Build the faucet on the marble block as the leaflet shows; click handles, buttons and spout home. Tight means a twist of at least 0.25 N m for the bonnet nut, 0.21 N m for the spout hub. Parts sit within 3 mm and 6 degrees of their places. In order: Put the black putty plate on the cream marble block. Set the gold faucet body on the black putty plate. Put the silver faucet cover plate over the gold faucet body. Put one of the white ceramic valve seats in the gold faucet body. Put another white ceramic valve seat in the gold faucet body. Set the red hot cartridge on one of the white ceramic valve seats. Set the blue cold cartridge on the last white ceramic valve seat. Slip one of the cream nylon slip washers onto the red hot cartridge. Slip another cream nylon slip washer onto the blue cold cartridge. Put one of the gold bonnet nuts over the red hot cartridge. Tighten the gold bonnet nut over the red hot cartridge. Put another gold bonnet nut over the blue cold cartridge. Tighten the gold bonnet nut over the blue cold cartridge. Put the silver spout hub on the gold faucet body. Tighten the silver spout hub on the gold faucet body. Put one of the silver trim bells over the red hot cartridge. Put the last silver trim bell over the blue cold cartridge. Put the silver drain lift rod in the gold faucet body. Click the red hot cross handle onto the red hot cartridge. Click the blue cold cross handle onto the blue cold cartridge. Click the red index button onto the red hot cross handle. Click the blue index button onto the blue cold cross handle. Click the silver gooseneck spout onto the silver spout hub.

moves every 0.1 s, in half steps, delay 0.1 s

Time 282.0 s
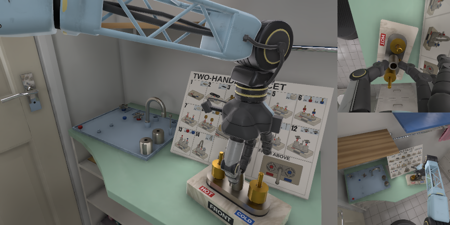C524 R539578346500600501575499566022t500476676i530613666m500521678r470612666e434495301

R498500499500584500500i500495504r500495503
R500502500500582500500i500494504r500494504
R500500500500582500500t500506498i500494503m500489496
R498500499500578500500t500505498i500497501m500491497r500497502
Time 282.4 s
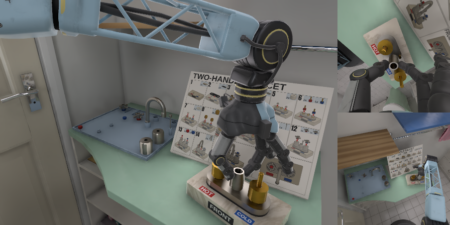C524 R539578346501600500600499508021t500476675i530606670m500521678r470607670e432495304

R498500499500550500500t500502499i500502499m500497499r500501500
Rt500499500i500505498m500501500r500502498
R500500500
R500500500500492500500t500498500r500501499
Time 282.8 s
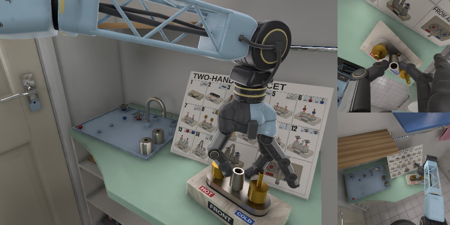C524 R539578346501600500599499486024t500476675i530610669m500523678r470607670e431495305

R500502500500464500500m500501500
R501500498500432500500t500496500m500503500
R500500500500418500500m500504500
R500500500500416500500
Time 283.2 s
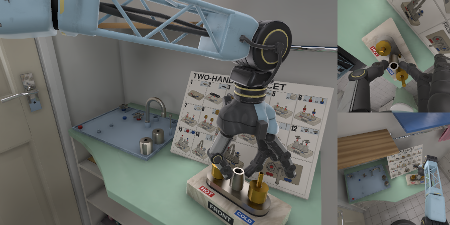C524 R539578346501600501596499528030t500473675i530610669m500526678r470609669e432495303

R500500500500416500500i500506495r500507495
R500500500500416500500t500499500i500509493r500511492
R500500500500416500500i500511492r500512491
R500500500500416500500i500510492r500511492
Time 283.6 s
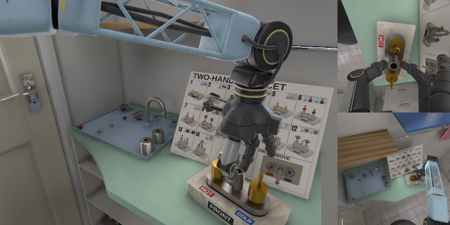C524 R539578346500600501560499580033t500471676i530618663m500527678r470618662e434495300

R500500500500416500500t500503500m500496500
R500500500500416500500t500504500m500495500
R501500498498436499500m500495500
R501500498498470499500t500499500i500501499m500499500
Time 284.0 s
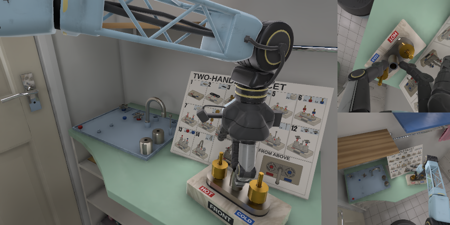C524 R539578346500600501505499600026t500474675i530624658m500524678r470625657e435495298

R499500502t500502499i500499500m500495498r500498502
Rt500506498i500496503m500489496r500494505
R500500500500522500500t500509498i500493506m500485495r500493506
R500500500500556500500t500508498i500492506m500487496r500493506
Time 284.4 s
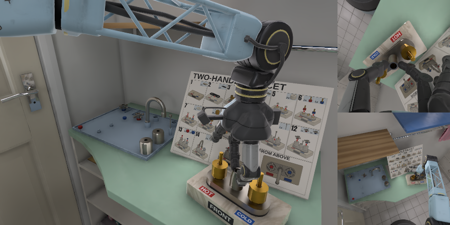C524 R539578346500600500508500600022t500476675i530621660m500521677r470620661e435495298

R500500500500578500500t500509498i500492506m500487496r500492506
R498500499500584500500t500510497i500492506m500486495r500492506
R498500499500584500500i500492505r500492506
R500500500500582500500i500492505r500492505
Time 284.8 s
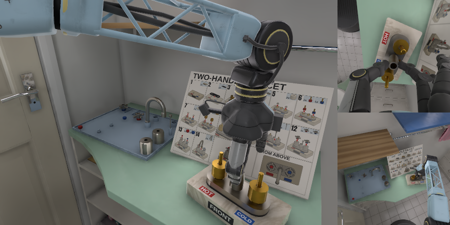C524 R539578346500600500558499582021t500476675i530612667m500520677r470612667e434495300

R500500500500582500500i500492505r500495503
R498500499500584500500i500492505
R498500499500584500500i500492504r500496502
R497500501500584500500i500493503r500495503
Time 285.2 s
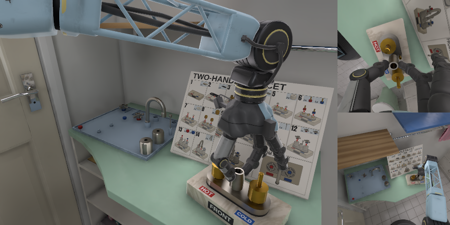C524 R539578346501600500597499524021t500477675i530601674m500520677r470605671e432495303

R498500499500578500500t500507498i500497501m500489497r500497502
R500500500500548500500t500502499i500502499m500496499r500501499
R499500502500516500500t500499500i500505498m500500499r500504498
Rm500501500
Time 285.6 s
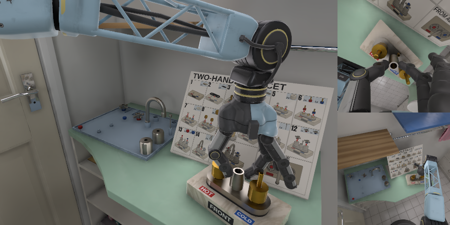C524 R539578346501600500599499486023t500476675i530600674m500522677r470604672e432495305

Rt500499500r500502499
Rt500499500m500501500
Rt500496500m500502500
Rm500503500
Rt500498500
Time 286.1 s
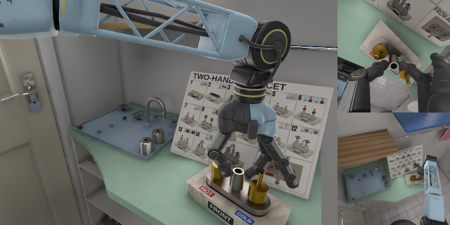C524 R539578346501600500599499487028t500473675i530602673m500524678r470606671e432495305

R501500498500494500500t500499500i500502499r500502498
R501500498500466500500t500499500i500512492m500501500r500510493
R500500500500434500500i500516489m500501500r500513491
R500500500500418500500t500499500i500516489m500501500r500514490
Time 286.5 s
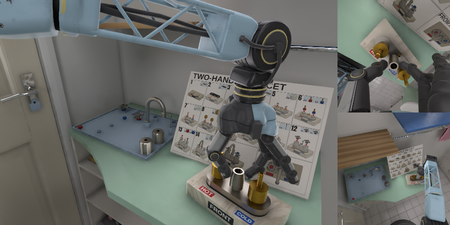C524 R539578346501600500599499512031t500472675i530612667m500526678r470614666e432495304

R500500500500414500500i500511492r500509492
R501500498500416500500t500499500i500507495m500501500r500505495
R500500500500416500500r500505496
R500500500499416502500i500502498r500503497
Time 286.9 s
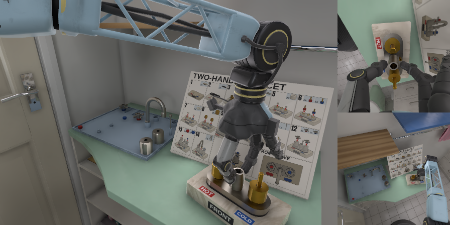C524 R539578346501600501577499564033t500471675i530624658m500527678r470619662e433495301

R500500500499416502500r500505495
R500500500500416500500t500503500m500497500e504500495
R501500498500418500500t500504500m500496500
R500500500500436500500
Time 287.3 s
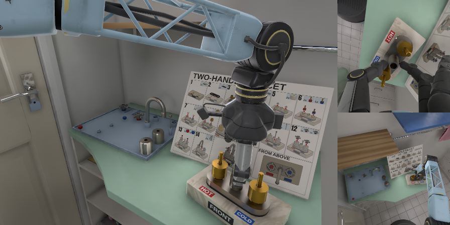C524 R539578346500600501516499599029t500472675i530622660m500525678r470619662e435495299

R500500500500470500500t500504500m500496500
Rt500501500r500505496
Rt500503499i500500499m500493498r500503498
R500500500500522500500i500498501r500500499
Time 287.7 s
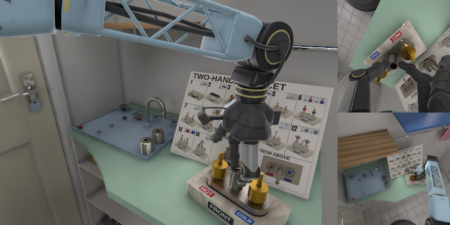C524 R539578346500600501502499600025t500474676i530621660m500522678r470621660e435495298

R500500500500554500500t500505499i500498502m500494498r500498502
R500500500500576500500r500495504
R501500498500584500500t500505499i500501499m500494499r500492506
R500500500500584500500t500506498i500499501m500493498r500494504
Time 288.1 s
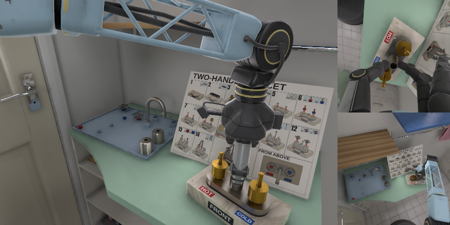C524 R539578346500600501551499586022t500476675i530617664m500521677r470616664e434495300

R500502500500584500500t500507498i500498502m500491497r500494504
R500502500500584500500t500508498i500498501m500490497r500493504
R498500499500584500500i500498502m500489497r500492505
R500500500500584500500t500509497i500498501m500487496r500492505
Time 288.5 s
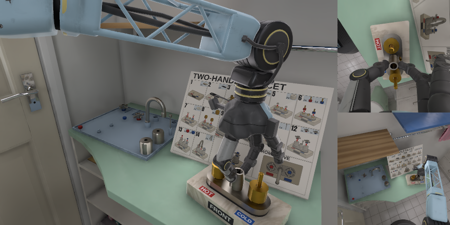C524 R539578346500600500592499539021t500477675i530611668m500521677r470607670e433495303

R500500500500582500500t500509497i500499500m500485495r500492504
R500500500500576500500t500507497m500488496r500495503
R498500499500548500500t500503499i500501500m500496499r500501499
R498500499500518500500t500499500m500501500r500505497
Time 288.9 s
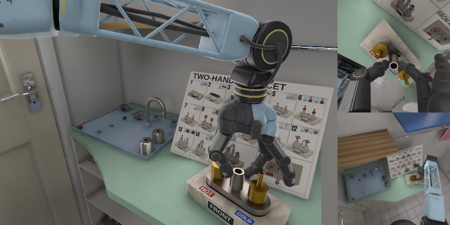C524 R539578346501600500599499490021t500477675i530610668m500521677r470601673e432495305

Ri500500501m500501500
R500502500500494500500t500499500i500499500m500501500
R500502500500464500500t500499500
R500500500500432500500t500496500m500503500
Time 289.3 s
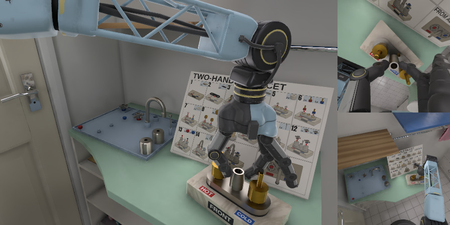C524 R539578346501600500600499497025t500475675i530607671m500524678r470605670e432495304

R500500500500416500500t500495500m500504500
R500500500500414500500
R500500500500416500500t500498500i500510493r500507496
R500500500500416500500i500509494r500513492
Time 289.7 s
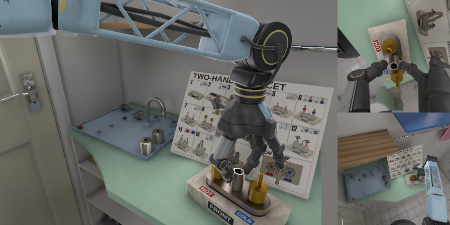C524 R539578346501600501582499558033t500471676i530606671m500527678r470607670e433495301

R502500501500416500500i500515489r500514490
R500500500500418500500i500515488r500513490
R501500498500418500500t500503500m500497500
R501500498500416500500t500504500m500496500
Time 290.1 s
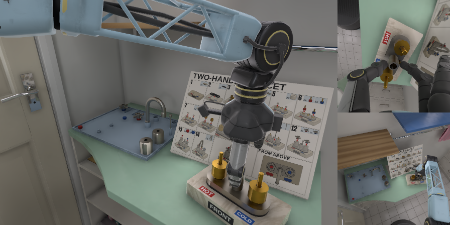C524 R539578346500600501532499595032t500471676i530622659m500527678r470624657e434495299

R500500500500434500500t500504500m500496500
R500500500500470500500t500504500i500501499m500496500
Rm500496499r500499501
Rt500504499i500497502m500493498r500496503
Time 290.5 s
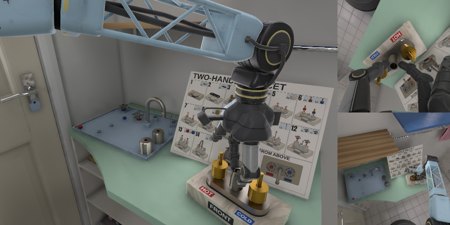C524 R539578346500600501502499600025t500475676i530624658m500523678r470625657e435495298

R500500500500522500500t500505499i500496503m500492498r500495505
R500500500500554500500i500496503m500493498r500495504
R500500500500576500500r500493505
R499500502500584500500i500502498
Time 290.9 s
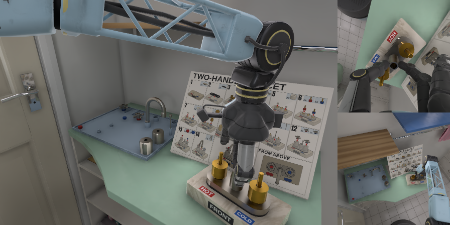C524 R539578346500600501536499593022t500476676i530614666m500521677r470618662e434495299

R500500500500584500500r500494504
R500500500500584500500t500505498i500504497r500496503
R500500500500584500500t500506498i500504497m500492498r500496503
R499500502500584500500t500507498i500503498m500491498r500495503e491502520
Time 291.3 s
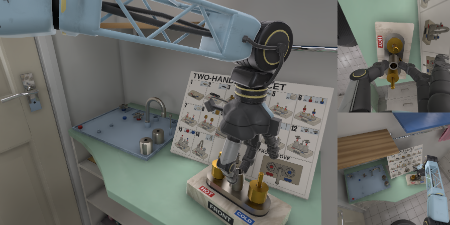C524 R539578346501600501585499553022t500476676i530614666m500521677r470612667e433495301

R499500502500582500500i500501499m500490497r500495503
R497500501500582500500t500508497i500499500m500489496r500494504
R498500499500578500500t500507498i500499501m500491497r500496502
R500500500500550500500t500502499m500497499r500501500
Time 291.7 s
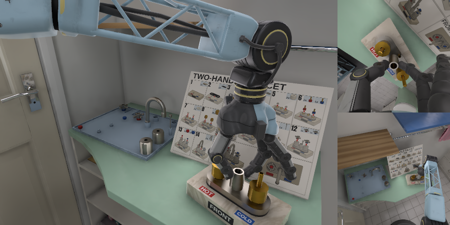C524 R539578346501600500600499494021t500477676i530613666m500521678r470606671e431495305

Rt500499500m500500501r500504498
Ri500501500m500501500
R500502500500492500500t500499500r500501499
R500502500500464500500t500498500m500501499
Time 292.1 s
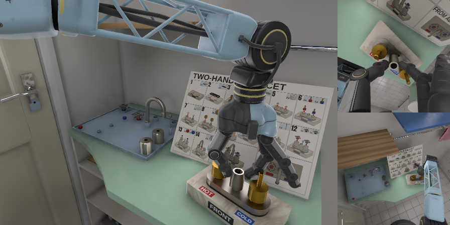C524 R539578346501600500599499488024t500475676i530614666m500523678r470609669e431495305

R500500500499432502500t500496500m500503500
R500500500499418502500t500495500m500504500
R500500500500416500500
R498500499500416500500t500498500i500505496r500507495
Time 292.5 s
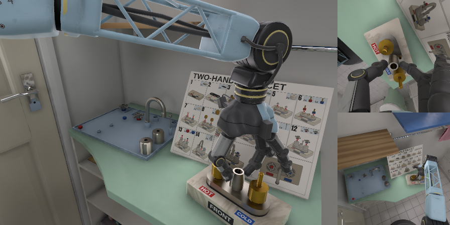C524 R539578346500600500590499544032t500471676i530614666m500527678r470609669e433495303

R501500498500416500500i500506495r500511492
R500502500500416500500r500511492
R500500500500416500500i500509492r500510492
R500500500500416500500t500504500m500497500
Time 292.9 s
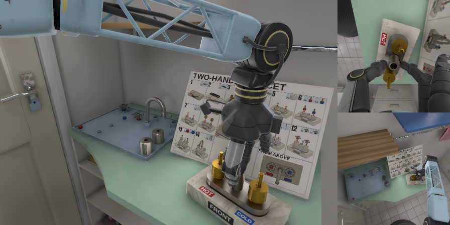C524 R539579346500600501546499589034t500470676i530617664m500527678r470621660e434495300

R500500500500416500500t500505500m500495500
R500498500500436500500
R500500500500472500500t500501500m500499500
R500500500t500504499i500503497m500494498r500498502
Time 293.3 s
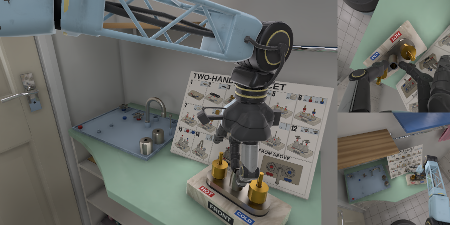C524 R539578346500600501502499600026t500474676i530620661m500523678r470624657e435495298

R500500500t500505499i500501499m500493498r500495504
Ri500499501r500494505
Rr500493506
Rt500505499i500499500r500494504
